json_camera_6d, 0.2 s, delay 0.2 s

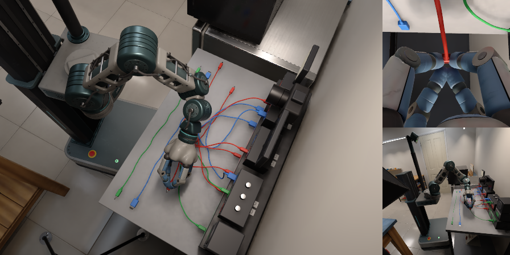R -70 183 917, -34 90 26, 48 41 -78, 7, tips 0 -16 158, 17 0 158, 0 10 155, -8 0 154. Base. Camera 1035, 2 -38 -93
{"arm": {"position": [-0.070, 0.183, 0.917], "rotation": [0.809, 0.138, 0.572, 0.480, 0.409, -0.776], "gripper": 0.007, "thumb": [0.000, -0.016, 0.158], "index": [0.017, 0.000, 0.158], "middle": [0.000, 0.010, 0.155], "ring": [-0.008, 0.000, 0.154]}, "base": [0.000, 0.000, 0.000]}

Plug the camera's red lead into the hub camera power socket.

{"arm": {"position": [-0.032, 0.125, 0.896], "rotation": [0.747, -0.077, 0.660, 0.654, 0.263, -0.709], "gripper": 0.000, "thumb": [0.000, 0.016, 0.136], "index": [-0.028, 0.000, 0.121], "middle": [0.000, -0.027, 0.124], "ring": [0.028, 0.000, 0.123]}, "base": [0.000, 0.000, 0.000]}
